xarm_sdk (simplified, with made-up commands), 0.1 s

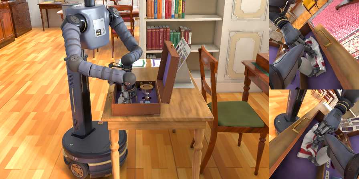R 495 -283 26, -1 0 -100, -50 87 1, 40, tips 15 19 124, 24 73 125, 6 74 125, -10 41 65, -21 39 58. L 419 -183 26, 0 0 -100, -51 86 0, 42, tips 15 -18 124, 25 -75 125, 6 -75 126, -10 -41 62, -21 -39 58. Base. Camera 1270 -1564 742, -45 80 -39, 87 49 -2
right.set_servo_cartesian([495.1, -283.3, 25.6, 179.6, -0.1, -149.9])
right.set_gripper_position(350)
right.move_thumb(15.1, 18.9, 124.3)
right.move_index(24.1, 72.7, 125.4)
right.move_middle(6.4, 74.2, 125.1)
right.move_ring(-10.3, 40.8, 64.7)
right.move_little(-21.3, 38.8, 58.4)
left.set_servo_cartesian([418.9, -183.4, 25.5, -180.0, 0.1, -149.7])
left.set_gripper_position(372)
left.move_thumb(14.8, -17.9, 124.5)
left.move_index(24.8, -74.8, 125.4)
left.move_middle(6.5, -75.0, 125.6)
left.move_ring(-9.7, -40.6, 62.4)
left.move_little(-21.1, -38.9, 58.4)
base.move(0.0, 0.0, 0.0)

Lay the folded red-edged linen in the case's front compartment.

right.set_servo_cartesian([496.1, -285.3, 25.4, 179.7, -0.1, -149.9])
right.set_gripper_position(398)
right.move_thumb(15.2, 17.1, 124.2)
right.move_index(23.8, 76.8, 125.2)
right.move_middle(6.3, 77.1, 125.1)
right.move_ring(-10.3, 40.4, 66.3)
right.move_little(-21.4, 39.1, 59.7)
left.set_servo_cartesian([417.5, -180.9, 25.3, -179.9, 0.1, -149.7])
left.set_gripper_position(411)
left.move_thumb(14.8, -16.0, 124.4)
left.move_index(23.6, -78.6, 124.7)
left.move_middle(6.3, -76.3, 125.8)
left.move_ring(-9.7, -40.6, 64.3)
left.move_little(-20.7, -39.1, 59.0)
